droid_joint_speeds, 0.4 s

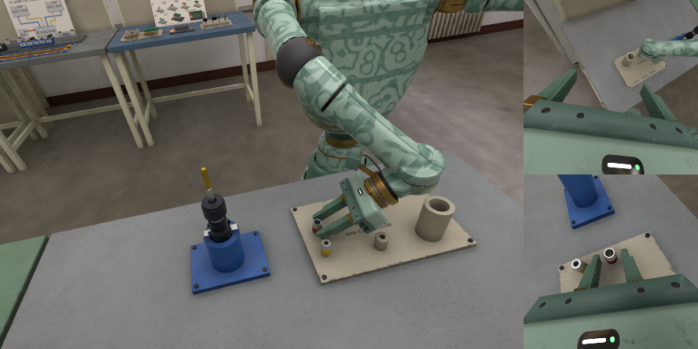R joints 93 3 -127 58 -146 128 105, 538 -221 887, -5 -79 -61, -100 6 1, 35. L joints 80 59 -30 129 127 -115 -110, 437 225 1223, 56 -38 -73, -55 -84 2, 110. Torso joints 330. Base. Camera 943 -341 1363, -78 2 -62, 9 99 -9

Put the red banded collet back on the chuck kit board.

[0.08, 0.36, 0.28, 0.49, 0.04, -0.30, 0.02, 0.68, 0.00, 0.00, 0.00, 0.00, 0.00, 0.00, 0.00, 0.00, 0.000, 0.000, 0.000, 0.000]
